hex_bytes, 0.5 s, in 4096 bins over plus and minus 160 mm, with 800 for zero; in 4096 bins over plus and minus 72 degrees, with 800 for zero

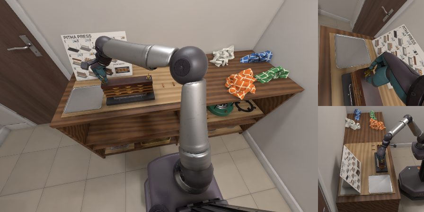R -314 430 511, 1 100 0, -85 0 52, 11, tips 15 28 124, 15 66 126, 6 43 75, -10 40 66, -22 39 60. Base. Camera 600, 0 80 61, 100 0 0

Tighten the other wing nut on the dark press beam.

7FB8098077FC7FB80DE598008008008017E67F6800800800800800800800800800800800800
